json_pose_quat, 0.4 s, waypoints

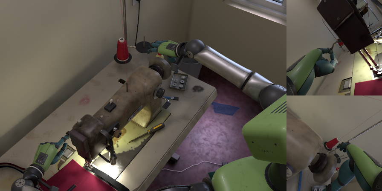R 775 77 1000, 31 4 -95, 70 67 25, 96, tips 15 -26 114, 21 121 115, 4 121 116, -12 122 112, -28 118 91. L 501 534 851, 59 -36 -72, -62 37 -69, 0, tips 33 -78 95, 28 -107 122, 6 -40 64, -10 -37 59, -22 -37 54. Camera -173 336 1908, 64 -12 -76, -18 -98 1
{"right": {"position": [0.775, 0.077, 1.000], "rotation": [0.136, 0.396, 0.905, 0.079], "gripper": 0.096, "thumb": [0.015, -0.026, 0.114], "index": [0.021, 0.121, 0.115], "middle": [0.004, 0.121, 0.116], "ring": [-0.012, 0.122, 0.112], "little": [-0.028, 0.118, 0.091]}, "left": {"position": [0.501, 0.534, 0.851], "rotation": [0.182, -0.458, 0.806, -0.327], "gripper": 0.000, "thumb": [0.033, -0.078, 0.095], "index": [0.028, -0.107, 0.122], "middle": [0.006, -0.040, 0.064], "ring": [-0.010, -0.037, 0.059], "little": [-0.022, -0.037, 0.054]}}

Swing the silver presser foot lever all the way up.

{"right": {"rotation": [0.134, 0.400, 0.903, 0.078], "thumb": [0.015, -0.028, 0.114], "ring": [-0.012, 0.123, 0.112], "little": [-0.028, 0.119, 0.090]}, "left": {"position": [0.505, 0.532, 0.868], "rotation": [0.225, -0.505, 0.757, -0.348], "thumb": [0.033, -0.079, 0.094], "index": [0.027, -0.109, 0.121], "ring": [-0.009, -0.037, 0.059], "little": [-0.022, -0.037, 0.055]}}
